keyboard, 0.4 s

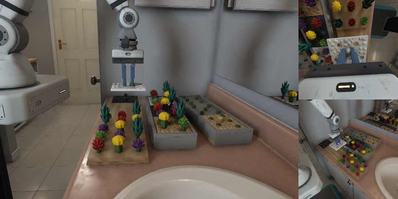R -75 158 761, 0 100 0, -100 0 -9, 17. Base. Camera 302, 1 28 96, 100 -2 0

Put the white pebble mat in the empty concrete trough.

> d48 r25 w19 q16 x17
